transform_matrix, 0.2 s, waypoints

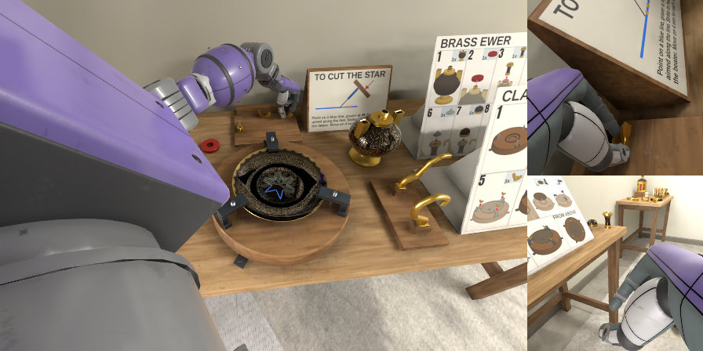R 440 -238 105, 34 50 -79, 93 -31 21, 8, tips 15 30 124, 16 63 126, 6 43 74, -10 40 66. L 558 555 29, 0 0 -100, -100 -4 0, 3, tips 15 -34 125, 16 -60 126, 6 -44 73, -10 -40 64. Base. Head 56 50. Camera 137 64 483, 36 53 -77, 83 -56 0
right matrix: 0.142 0.928 0.344 0.440 0.807 -0.309 0.502 -0.238 0.573 0.207 -0.793 0.105; gripper: 0.008; thumb: 0.015 0.030 0.124; index: 0.016 0.063 0.126; middle: 0.006 0.043 0.074; ring: -0.010 0.040 0.066
left matrix: 0.045 -0.999 0.002 0.558 -0.999 -0.045 -0.002 0.555 0.003 -0.002 -1.000 0.029; gripper: 0.003; thumb: 0.015 -0.034 0.125; index: 0.016 -0.060 0.126; middle: 0.006 -0.044 0.073; ring: -0.010 -0.040 0.064
base: 0.000 0.000 0.000
head: 0.978 0.872

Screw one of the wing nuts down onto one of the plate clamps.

right matrix: 0.130 0.929 0.345 0.441 0.809 -0.301 0.504 -0.238 0.573 0.214 -0.791 0.104; gripper: 0.010; ring: -0.010 0.040 0.065
left matrix: 0.045 -0.999 0.003 0.558 -0.999 -0.045 -0.002 0.555 0.002 -0.003 -1.000 0.049; gripper: 0.000; thumb: 0.017 -0.055 0.117; index: 0.020 -0.040 0.118; middle: 0.006 -0.044 0.070; ring: -0.010 -0.040 0.061
